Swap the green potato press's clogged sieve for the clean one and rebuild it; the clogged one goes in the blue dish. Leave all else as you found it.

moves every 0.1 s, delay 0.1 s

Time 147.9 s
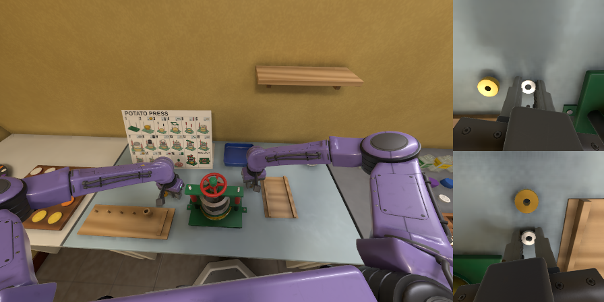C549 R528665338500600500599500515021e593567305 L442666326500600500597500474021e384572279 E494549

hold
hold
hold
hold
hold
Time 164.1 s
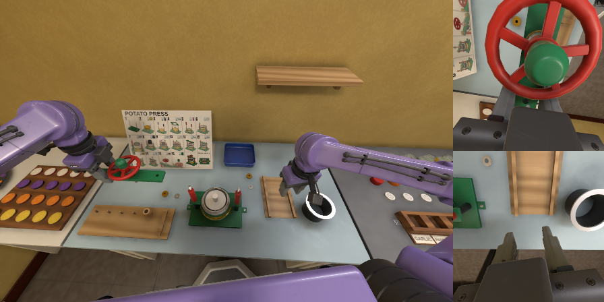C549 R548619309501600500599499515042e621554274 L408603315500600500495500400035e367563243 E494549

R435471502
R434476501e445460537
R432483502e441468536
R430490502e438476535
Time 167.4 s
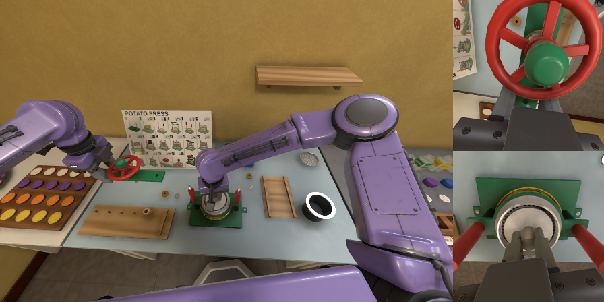C549 R488638311500600500599500515021e564546308 L408603315500600500495500400035e367563243 E494549

R500498500
R500492500
R501483500
R503470500e510486493
R507459501e515482490
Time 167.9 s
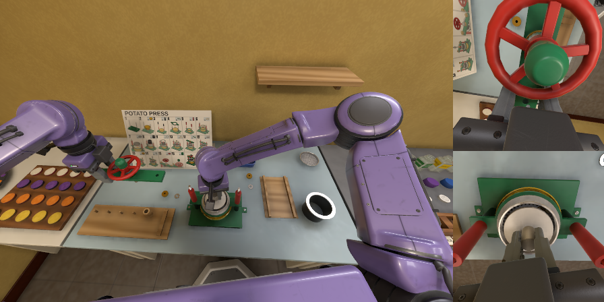C549 R488635311500600500599500515020e565545307 L408603315500600500495500400035e367563243 E494549

R511447502e521477486
R515439503e525474482
R523437505e531475480
R532442507e537480478
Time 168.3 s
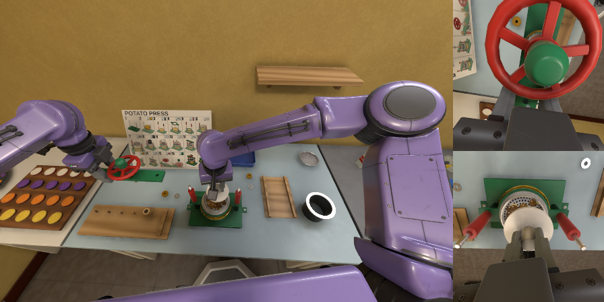C549 R493616312500600500599500515020e573536302 L408603315500600500495500400035e367563243 E494549

R545458510e546490479
R557477514e554501479
R566492516e558511479
R569501517e559518478
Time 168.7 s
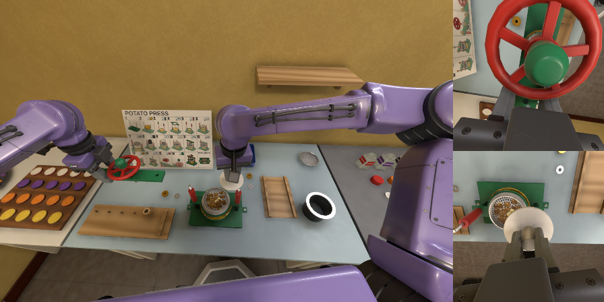C549 R506605315499600500599501516020e584534297 L408603315500600500495500400035e367563243 E494549

R569509517e556523477
R568517516e552528476
R566524515e548531475
R565528515e544534474
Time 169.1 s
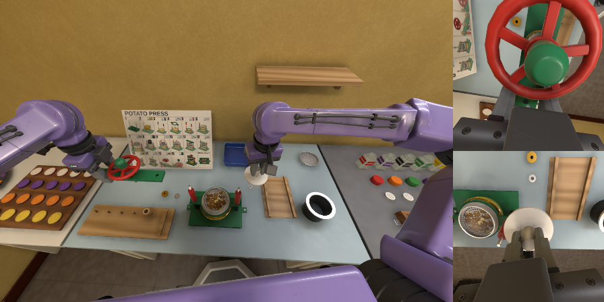C549 R527608321499600500599501516020e603540289 L408603315500600500495500400035e367563243 E494549

R564530515e540535473
R565530515e537536471
R564530515
R564531515
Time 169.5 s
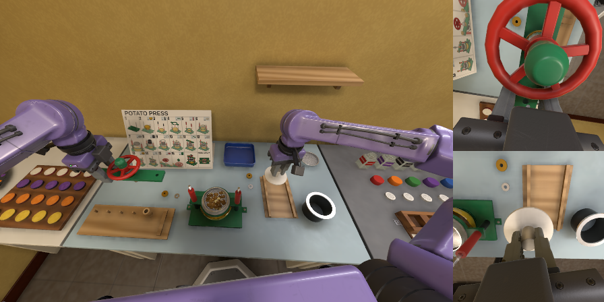C549 R548617326499600500599501516020e616551280 L408602315500600500495500400035e367563243 E494549

R564531515
R565531515
R565531515
R564532515
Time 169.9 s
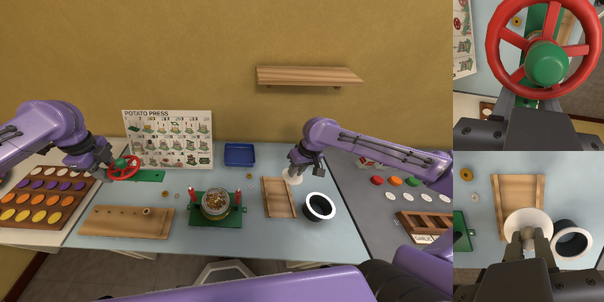C549 R571628331499600500599501516020e626564268 L408603315500600500495500400035e367563243 E494549

R560536514
R555542513
R543551510
R531555507
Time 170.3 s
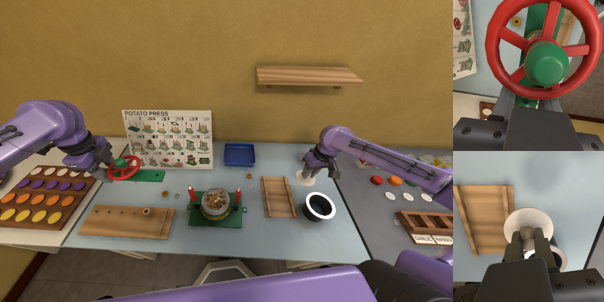C549 R587638335499600500599501515020e628568264 L408603315500600500495500400035e367563243 E494549

R518550503
R509539501
R504523500
hold
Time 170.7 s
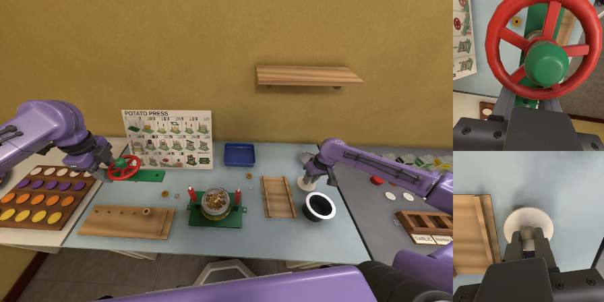C549 R593654337500600500599500516020e628570266 L408603315500600500495500400035e367563243 E494549

R501503500
hold
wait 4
R499500499
hold
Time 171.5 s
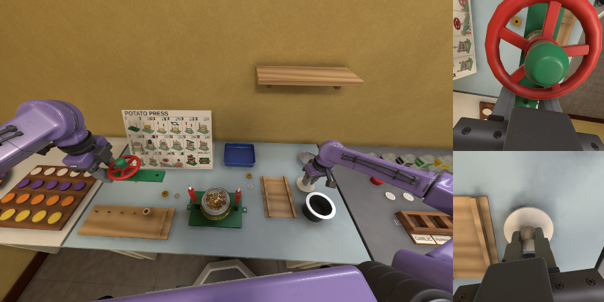C549 R593655337500600500599500515020e628570266 L408603315500600500495500400035e367563243 E494549

hold
hold
R500504500
R501508499
R501512499
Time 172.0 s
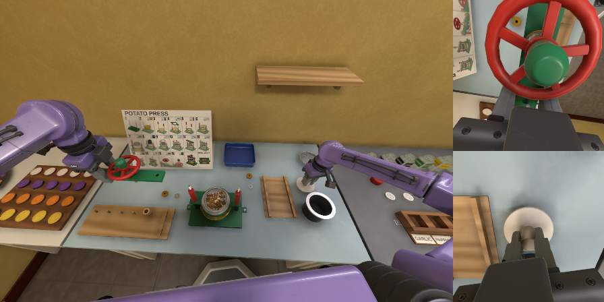C549 R593656337500600500599500515020e627570267 L408603315500600500495500400035e367563243 E494549

R500513499
R500511500e499503504
R500508500e499504503
hold
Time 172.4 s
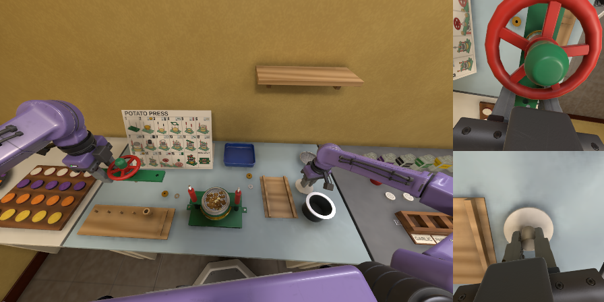C549 R593659337500600500599500515020e627570268 L408603315500600500495500400035e367563243 E494549

R501502499500500500518
hold
hold
hold
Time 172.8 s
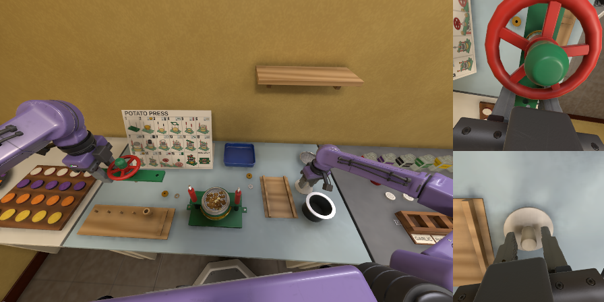C549 R593660337500600500599500516038e627571268 L408603315500600500495500400035e367563243 E494549

R500499500
R500492500
R500484500
R499474499
R497466499500500500524
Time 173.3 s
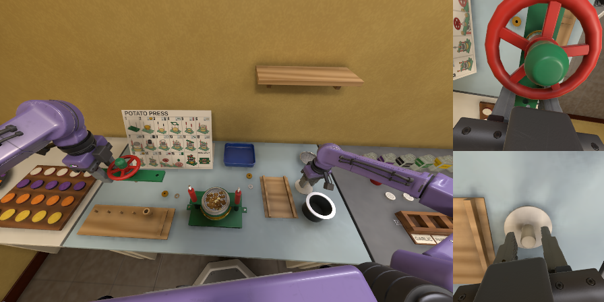C549 R593658337500600500599500515038e627571267 L408603315500600500495500400035e367563243 E494549

R490456497
R481450495
R466451491
R454457488
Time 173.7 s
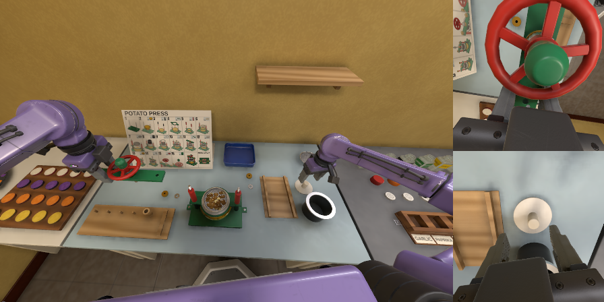C549 R589644336500600500599500515062e628570264 L408603315500600500495500400035e367563243 E494549

R444464485
R440468485
R438470484e486480526
R438470484e483477528
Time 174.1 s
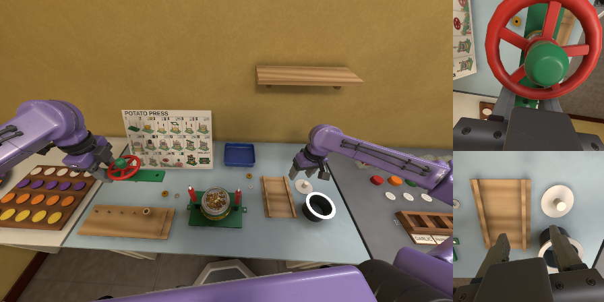C549 R572632332500600500599499515062e627565268 L408603315500600500495500400035e367563243 E494549

R438471484
R438471484
R438471484
R437470484500500501500
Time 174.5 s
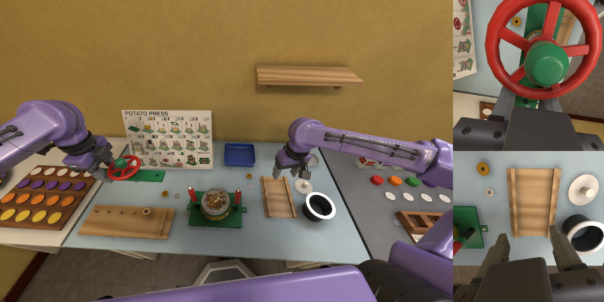C549 R552623327501600500599499515062e620557277 L408603315500600500495500400035e367563243 E494549

R437471483e463467528
R437471484e460469527
R436476483e456471526
R435480484e451472525
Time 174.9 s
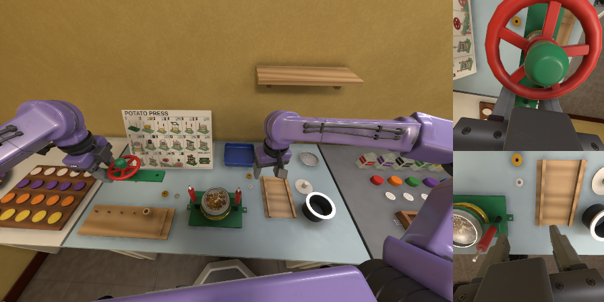C549 R532613322501600500599499515062e609546287 L408603315500600500495500400035e367563243 E494549

R433488483e446475525
R432493483e443480524
R431500483e440485522
R434507484e439491520
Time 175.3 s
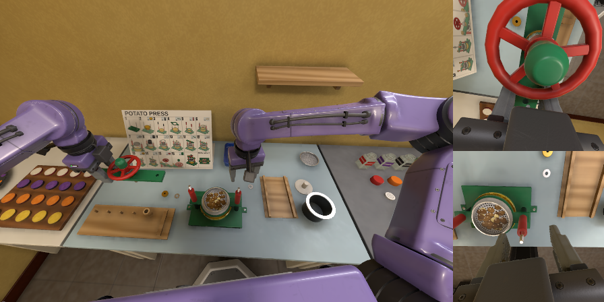C549 R510609316501600500599499515062e592537295 L408603315500600500495500400035e367563243 E494549

R443523486e445502520
R456540489e454512520
R470554492e464522520
R480559495e472526518
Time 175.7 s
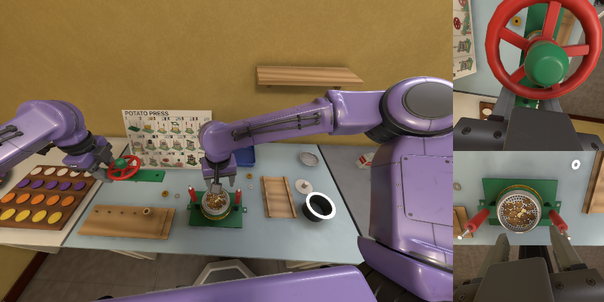C549 R493617312501600500599499515062e574536302 L408603315500600500495500400035e367563243 E494549

R488551498e480525515
R493539499
R497523500
hold
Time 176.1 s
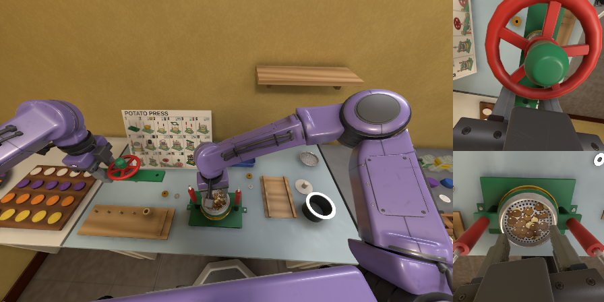C549 R488632311500600500599500515062e565543307 L408603315500600500495500400035e367563243 E494549

hold
hold
hold
R501506500
R501513499
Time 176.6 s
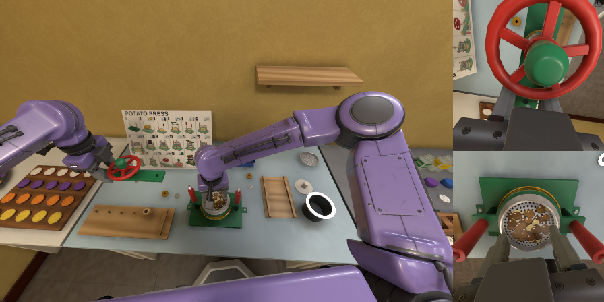C549 R488634311500600500599500515062e565545307 L408603315500600500495500400035e367563243 E494549

R501520499
R500522499
R500518500e496511504
R500512500e498509503
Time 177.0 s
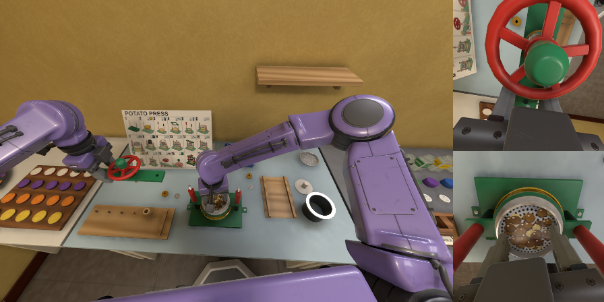C549 R488640311500600500599500516062e563547308 L408603315500600500495500400035e367563243 E494549

hold
R501502500501500500512
hold
hold
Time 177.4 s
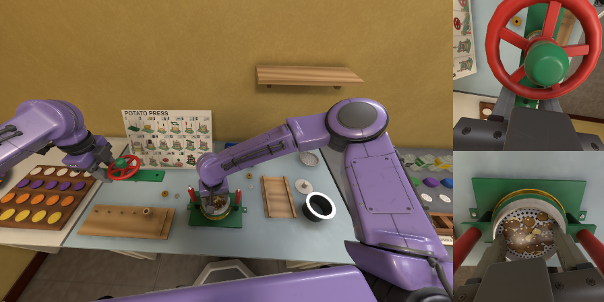C549 R488642311500600500599500516071e563549309 L408602315500600500495500400035e367563243 E494549

R500500500500500500500
hold
R501496500
R501493500
R501489500
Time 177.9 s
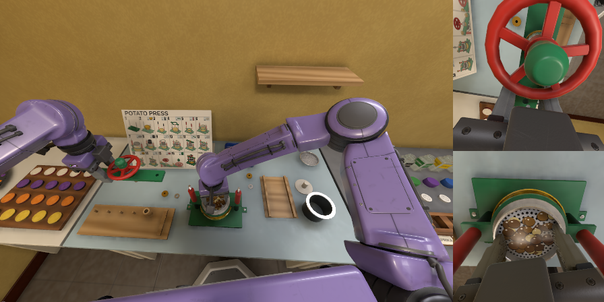C549 R488642311500600500599500516071e563548309 L408602315500600500495500400035e367563243 E494549

R500488499
hold
R500495499
hold
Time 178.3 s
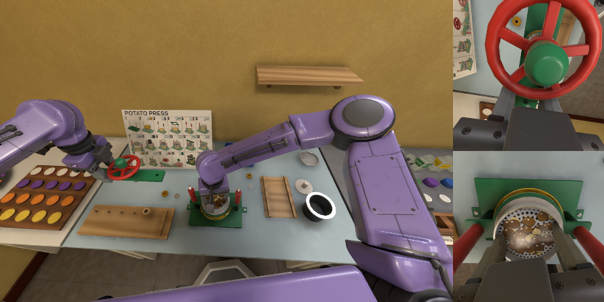C549 R488639311500600500599500516071e564546308 L408602315500600500495500400035e367563243 E494549

hold
R501491501
R502480503e507493497
R504462507e513485493
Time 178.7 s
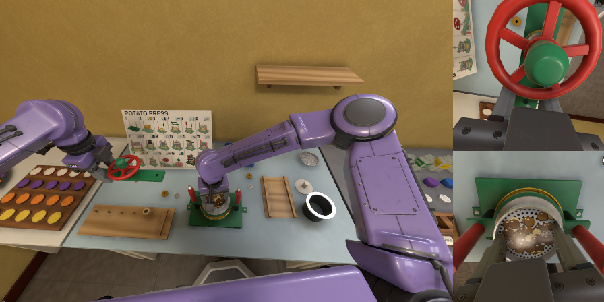C549 R488638311500600500599500516071e564546308 L408602315500600500495500400035e367563243 E494549

R505449510e517480490
R509444519e519479488
R512449528e519484489
R518473541e518499496
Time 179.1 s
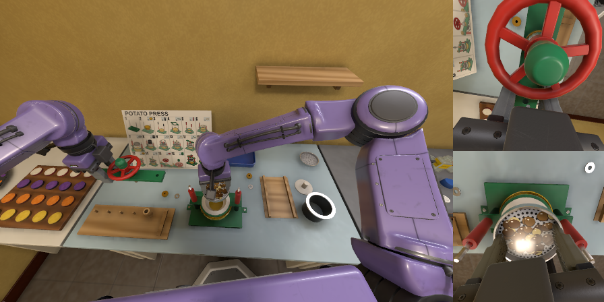C549 R490623315500600500599500516071e568541305 L408603315500600500495500400035e367563243 E494549

R522499551e515513504
R526521558e513524509
R527530561e509529511
R527532561e506530511
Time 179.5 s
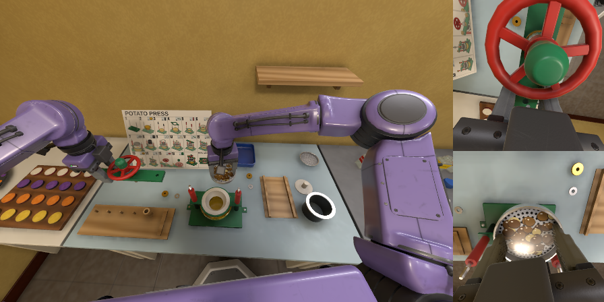C549 R497621331500600500599500516071e574543305 L408603315500600500495500400035e367563243 E494549

R527532561e502531511
R527532560e500531510
R527533560e495532510
R526533561e491532509
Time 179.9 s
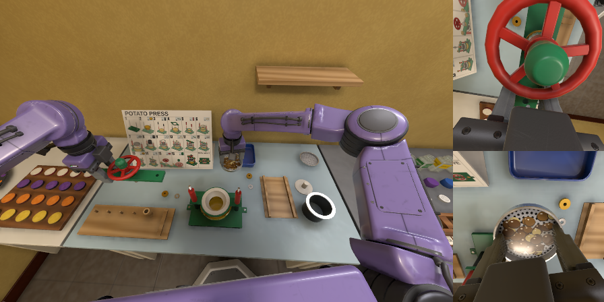C549 R506632351500600499599500516071e575553309 L408603315500600500495500400035e367563243 E494549

R526532561e486533509
R525531560e480535509
R524530555e476534508
R519527544e478532505
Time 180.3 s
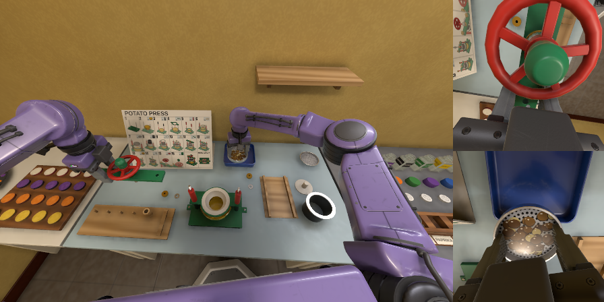C549 R514642370500600499599500516071e571563312 L408602315500600500495500400035e367563243 E494549

R513522530e481523503
R507514516e489514501
hold
hold
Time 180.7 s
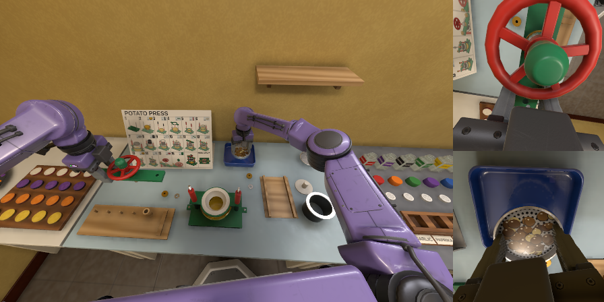C549 R518649380500600500599500516071e564572313 L408602315500600500495500400035e367563243 E494549

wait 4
R500499500
hold
R500498500
hold
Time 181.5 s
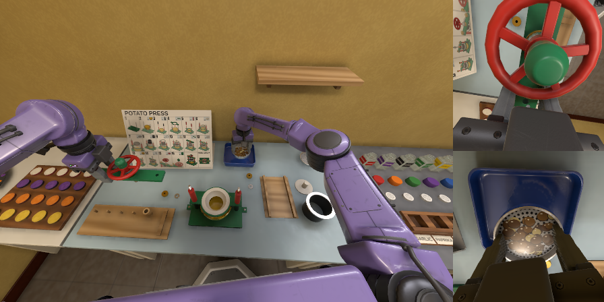C549 R518649381500600500599500516071e564572313 L408602315500600500495500400035e367563243 E494549

hold
R499503502
R497507504
R497514505
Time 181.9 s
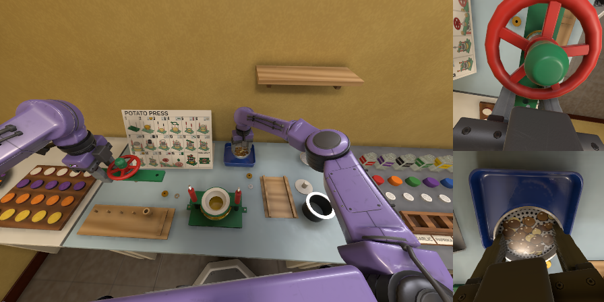C549 R518650381500600500599500516071e563573313 L408602315500600500495500400035e367563243 E494549

R498519504
R499523502
R500523500
R501521499
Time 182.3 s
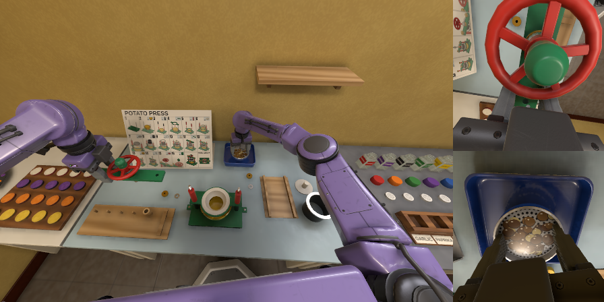C549 R517656382500600500599500516071e559577313 L408602315500600500495500400035e367563243 E494549

R500518499
R500514500
R500510500
hold
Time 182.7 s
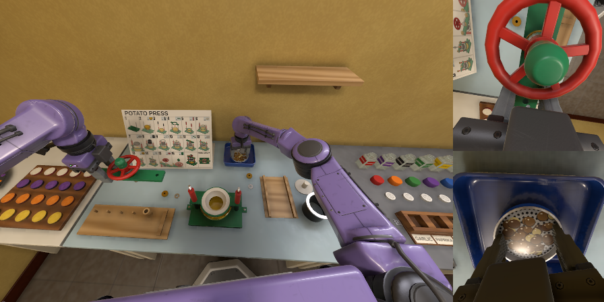C549 R517661382500600500599500516071e558580313 L408602315500600500495500400035e367563243 E494549

hold
hold
R501500499500500500490
hold
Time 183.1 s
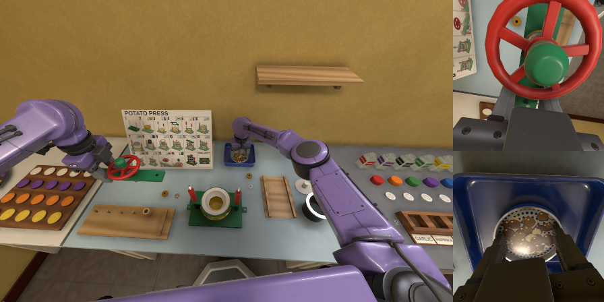C549 R517662382500600500599500516071e557581313 L408602315500600500495500400035e367563243 E494549

hold
hold
R500498500
R500491500
R501483500
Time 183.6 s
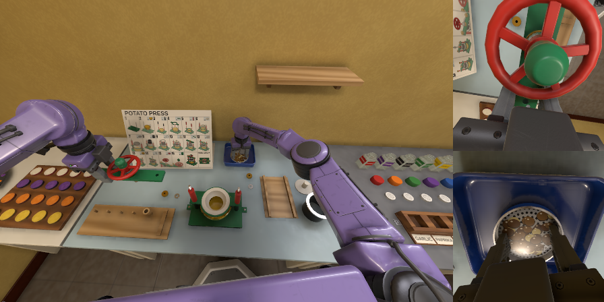C549 R518662382500600500599500516061e557581313 L408602315500600500495500400035e367563243 E494549

R504474499
R511470499e520483501
R529471498e534481500
R546476498e544484497
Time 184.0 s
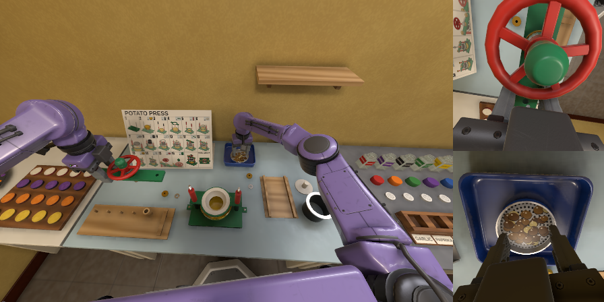C549 R520654382500600500599500516061e563575313 L408603315500600500495500400035e367563243 E494549

R561483497e554484492
R569489496e554489490
R572494496
R572497495
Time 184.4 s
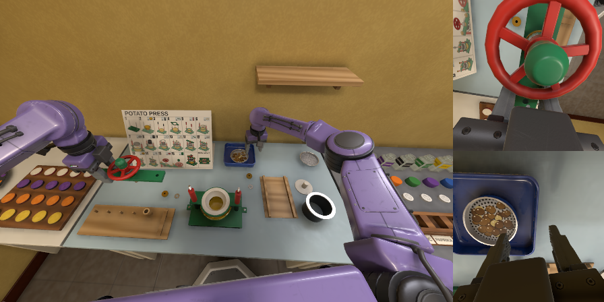C549 R541649381500600501599500516061e580571310 L408602315500600500495500400035e367563243 E494549

R572499496
R572500496499500500500e539500483
R573500496e536504483
R573500496
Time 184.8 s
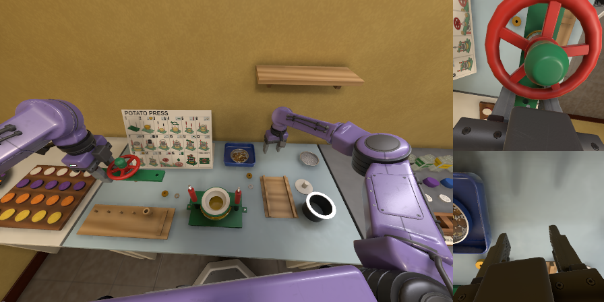C549 R564649380500600500599500516061e594570305 L408602315500600500495500400035e367563243 E494549

R573500495
R572500496
R572501496
R571503496
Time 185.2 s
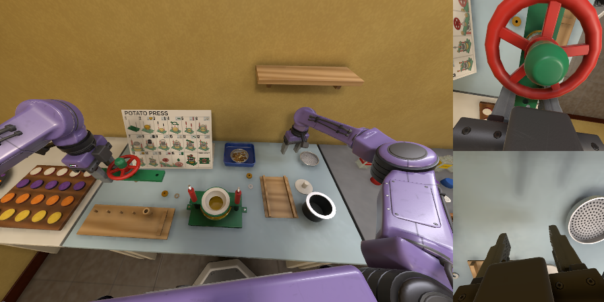C549 R584649379499600500599501516061e601570301 L408602315500600500495500400035e367563243 E494549

R570506496e514511490 Le500499500
R565510496
R550515497
R533517497
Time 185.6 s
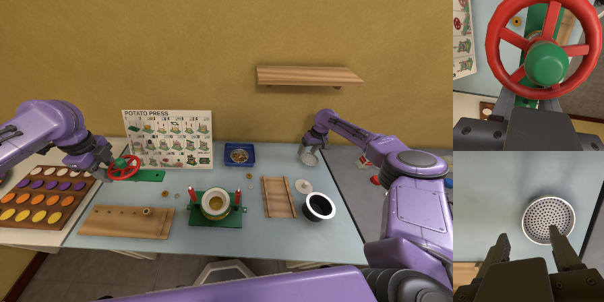C549 R606651378499600500599501516061e606573297 L408603315500600500495500400035e367563243 E494549

R515513499
R506507500
hold
hold
